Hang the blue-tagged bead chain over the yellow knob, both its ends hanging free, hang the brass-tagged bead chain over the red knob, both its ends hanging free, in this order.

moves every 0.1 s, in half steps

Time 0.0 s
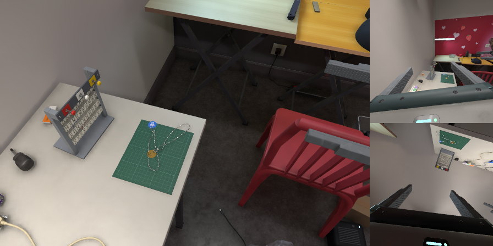C555 R556582318410507544458517411128e641618218 L422561221510507599599488491128e450622113

R501498499 L501498499
R496502498503498497500
R486508496506494492497
R475520496512488484500
R463528495518482476497
R455536494522478470500
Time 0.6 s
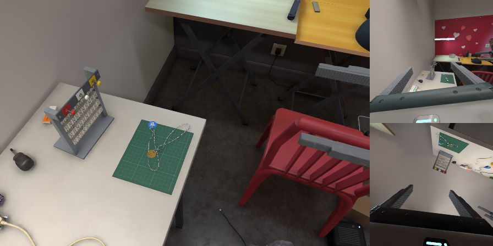C555 R552584318409511540464525410122e642617222 L422561221510507599599488491128e450621113

R451540493525476467500
R449542494525476465500
R449542494525476465495
R449542494525476465500 L502498496
R451542496525476465500
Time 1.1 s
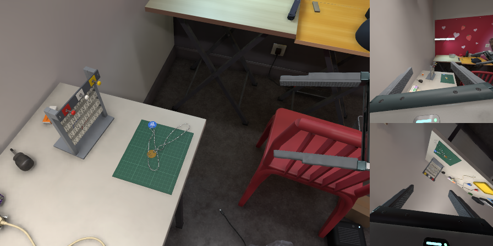C555 R542593317408528527489547413117e644614235 L422561222510507599599488491128e450621113

R451542496525476465500
R452542494525476465495
R452542494525476465500
R452542494526476466500
R452540497528476465500
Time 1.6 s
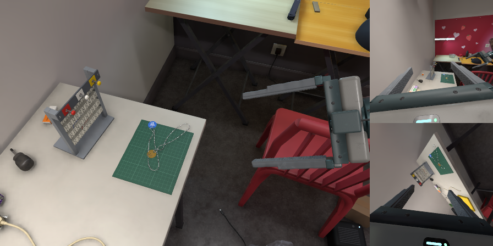C555 R531603317413546518517562423112e645608252 L422561221510507599599488491128e450622113

R452540497528476465496
R455540497525476465500
R455542497525476465497
R455542497525474465500
R455540497525474465500
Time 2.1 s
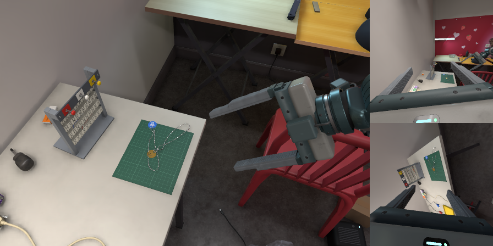C555 R521612317424564514545567441105e642601271 L422561221510507599599488491128e450622113

R456540499525476465500
R456540499525476465495
R455538500526476466500
R455538500526476466500
R455538500526476466500
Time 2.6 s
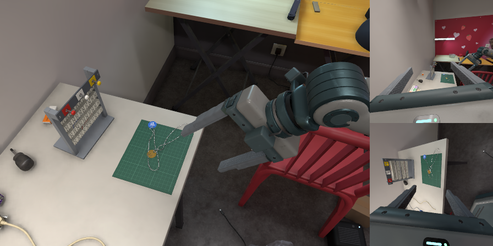C555 R511621317440578515570561463100e632590292 L422561221510507599599488491128e450622113

R456538502526476466495
R459536502526476466500
R462534502525476467500
R463532503523478469500e405498552
R463532503523478469500e397532532
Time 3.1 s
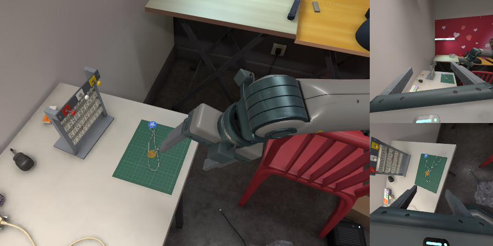C555 R502629318457588522588546487095e615579310 L422561221510507599599488491128e450622113

R462532502522478467496e393554518
R460530500523478469500
R462528502520478471500
R469522501517482477500
R479514500512488484500
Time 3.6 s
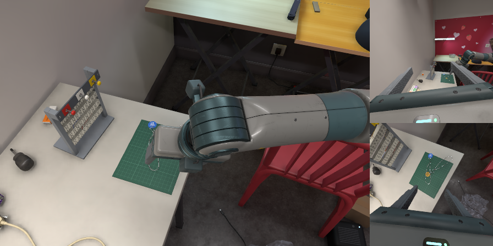C555 R494636319473591530596527506091e595589312 L422561221510507599599488491128e450622113

R487506498508494491500
hold
hold
hold
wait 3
R503496495
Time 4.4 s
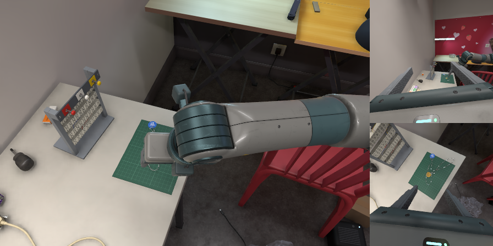C555 R492637319476592532597522510091e591591312 L422561221510507599599488491128e450622113

hold
hold
R501496499
hold
hold
R498506504496500496485
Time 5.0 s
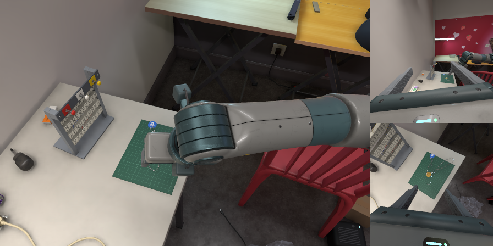C555 R493637319476592532597522510091e591591312 L422561221510507599599488491128e450622113

R494516511491500492460
R488528519482500486466
R484536525476498482470
R481546527470498478500
R483550529469500477493
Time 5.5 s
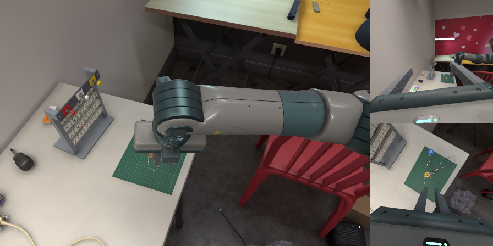C555 R490644324487598518599512508016e584592313 L422561221510507599599488491128e450622113

R486550523470500478500
R489546518474500480497
R494538511478500485500
R495528507485500489500
R499514501492500494500
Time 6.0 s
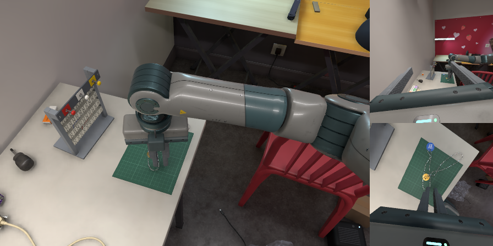C555 R488653327499600500600501507013e572594312 L422561221510507599599488491128e450622113

hold
hold
R500498497
hold
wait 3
R500502500
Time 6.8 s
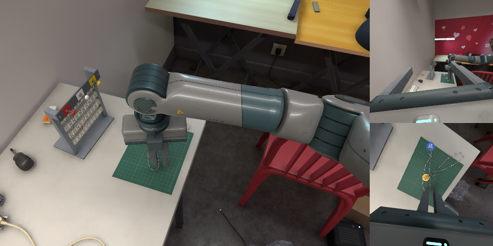C555 R488654327500600500600500507013e571594312 L422561221510507599599488491128e450622113

R500506503
R498510504
R497510505
R496510504
R496510504
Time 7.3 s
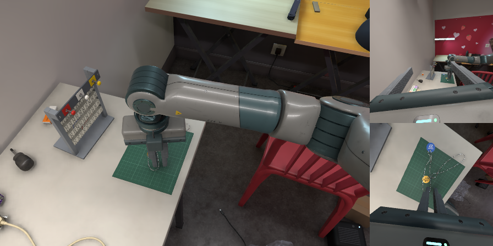C555 R487656329500600500600500507013e570595312 L422561221510507599599488491128e450622113

R497510503e491512492
R499512501
R500512500
R501512499
R501512499
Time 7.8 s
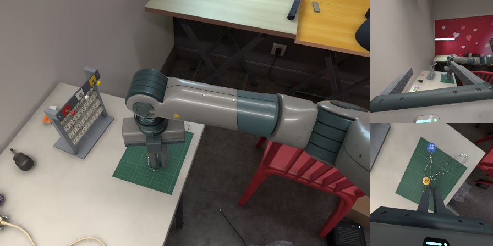C555 R486658329500600500600500507013e569597311 L422561221510507599599488491128e450622113

R501498499
hold
hold
hold
hold
hold
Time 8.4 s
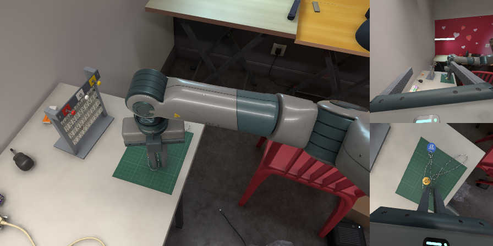C555 R486658329500600500600500507013e569596311 L422561221510507599599488491128e450622113

R501498499500500500487
hold
hold
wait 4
R499480501
R498462507
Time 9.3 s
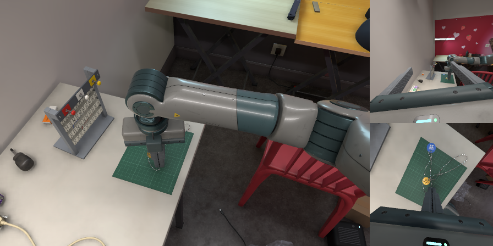C555 R486658329500600500600500507001e569596311 L422561221510507599599488491128e450622113

R495442521
R491438532
R489446536
R488458532
R493474519
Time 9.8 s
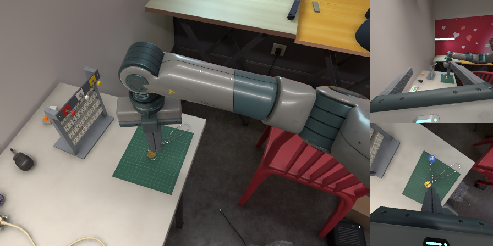C555 R484647336500600500600500507001e566591314 L422561221510507599599488491128e450622113

hold
hold
hold
hold
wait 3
R500500494500508500500
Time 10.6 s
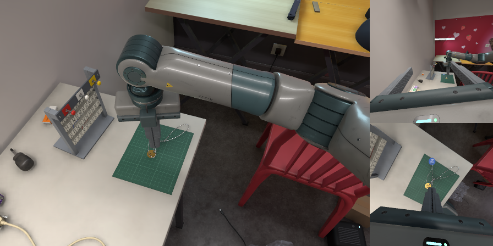C555 R484646337500600500600500507001e566590315 L422561221510507599599488491128e450622113

R502504490500516500500
R501508486501528501500e495520488
R503512482501536501500
R503514479501544501500
R504516480501548499500
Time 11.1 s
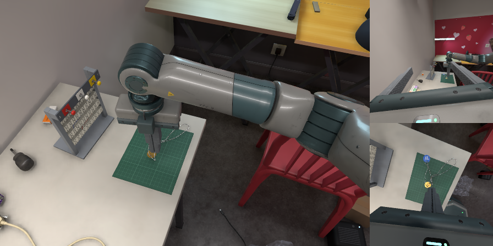C555 R484649334499600500599501484001e566593313 L422561221510507599599488491128e450622113

R505516479501548499500e500508494
R507516481500548500500e506504498
R512516481500548500500
R514516482500548500500
R516514485500546500500
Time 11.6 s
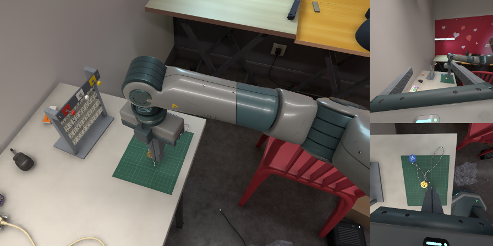C555 R486653331500600501587500451001e568595311 L422561221510507599599488491128e450622113

R518514490500542500500
R523516496500536500500
R527518500500530500500
R531518505500524500500
R528514507500520500500
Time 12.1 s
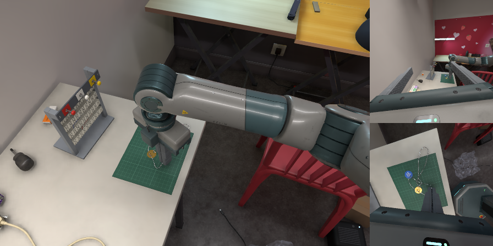C555 R491657331500600500573500432001e573598310 L422561221510507599599488491128e450622113

R521508505
hold
hold
R501498499
hold
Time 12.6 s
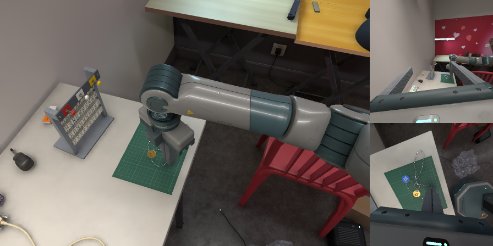C555 R493658331500600500570500429001e575598310 L422561221510507599599488491128e450622113

hold
hold
hold
hold
R500498497500500500512
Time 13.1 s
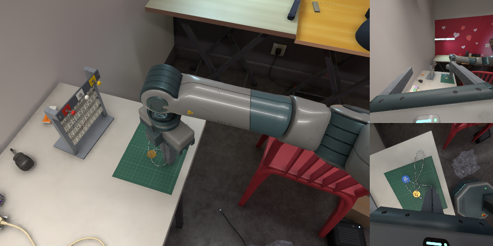C555 R493658332500600500570500429001e575598310 L422561221510507599599488491128e450622113

hold
hold
hold
R503488503500502500500
R506474510500504500500
R514468531501506501500
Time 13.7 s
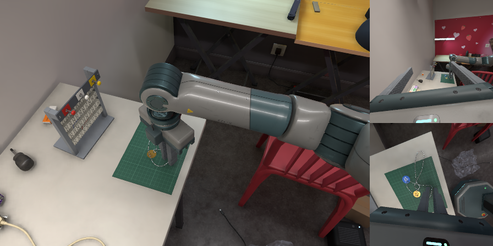C555 R493656332500600500570500428013e575598310 L422561221510507599599488491128e450622113

R525476558501508501500e506482513
R535488579500508500500e506480513
R539498589500508500500e503480513
R535504579500508500500
R526512557
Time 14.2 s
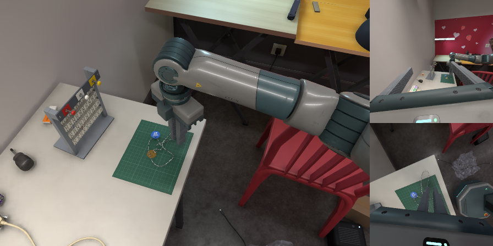C555 R499654347500600500566500425013e577593313 L422561222510507599599488491128e450622113

R518512535
hold
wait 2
R501498499
hold
hold
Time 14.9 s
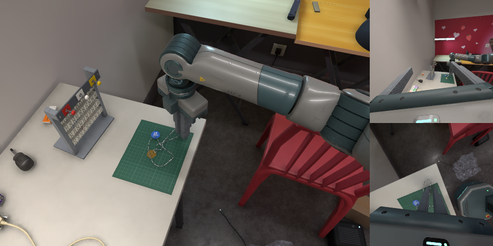C555 R501656352500600500565500424013e577592313 L422561221510507599599488491128e450622113

R500502497
R500506497
R500510497
R500512497
R500512497
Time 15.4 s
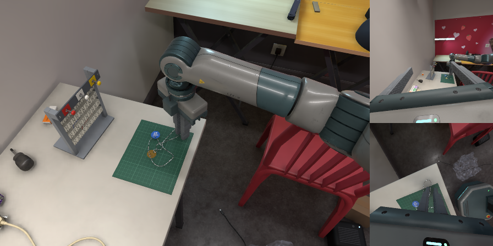C555 R501658352500600500565500424013e577593313 L422561221510507599599488491128e450622113

R500512497
R500496497
hold
hold
hold
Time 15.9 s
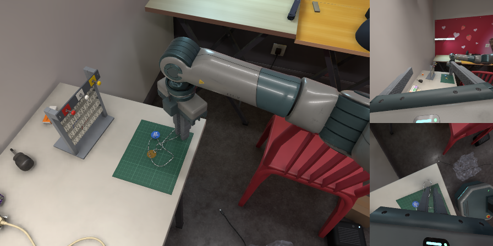C555 R501658352500600500565500424013e577593313 L422561222510507599599488491128e450622113

hold
hold
R501498499500500500487
hold
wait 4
R499488496
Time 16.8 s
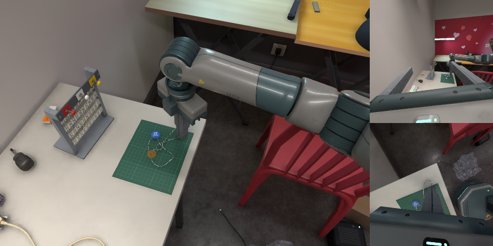C555 R501658352500600500565500424001e577593313 L422561221510507599599488491128e450622113

R496478493503500500500
R489466488505500503500
R481458482507500505500
R469446474508500509500
R458434465511498512500
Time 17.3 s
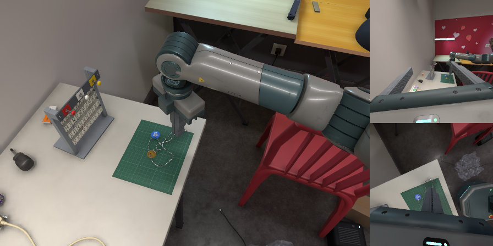C555 R497651349497600504565505424001e578592314 L422561221510507599599488491128e450622113

R449422460515498514500e493500501
R445412456519500515500e490500501
R440404457522500518500e484500500
R439400461521500521500e481496503
R434408468521500521500e470498502
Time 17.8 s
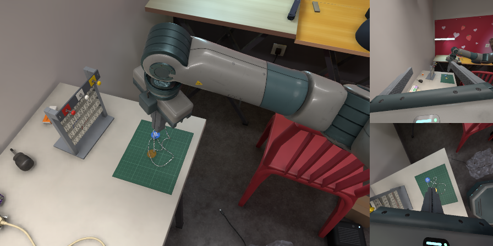C555 R485632341485597518563524426001e577591314 L422561221510507599599488491128e450622113

R429418475520500520500e457502500
R427432482519500518500
R431442489517500517500e454490506
R437462492513500512500e463484509
R444478497511500509500e464486508
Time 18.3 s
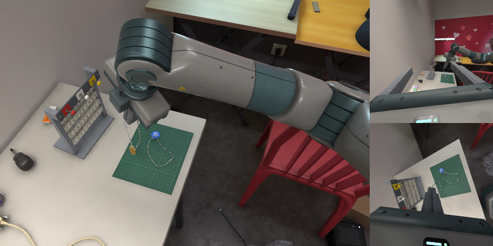C555 R471621338474592530560540430001e569590315 L422561221510507599599488491128e450622113

R455492497507500507500
R466498498505500506500
R482498497
hold
hold
